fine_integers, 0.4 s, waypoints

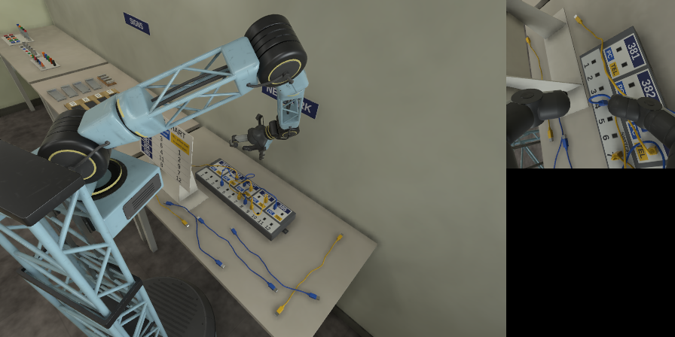R 632 -147 260, 0 72 -69, 65 -52 -55, 35, tips 0 -32 158, 30 125 157, 0 27 160, -30 125 156. Base. Camera -250 -558 1050, 68 26 -69, 41 -91 6
63158,-14686,25962,-22116,-8223,-3565,3512,0,-3170,15832,3034,12460,15668,0,2672,16011,-3034,12510,15642,0,0,0

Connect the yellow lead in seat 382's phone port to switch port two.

66663,-8787,25996,-24075,-4263,-102,3038,0,-2815,15817,3034,12477,15676,0,2598,16032,-3034,12497,15620,-6,0,-1
